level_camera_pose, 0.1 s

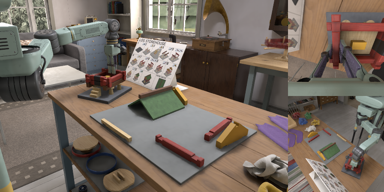R -177 334 1263, 0 100 0, -45 0 -89, 19. Base. Camera 1253, 0 37 93, 100 0 0
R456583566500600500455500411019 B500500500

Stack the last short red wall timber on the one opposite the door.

R456583566500600500455500411033
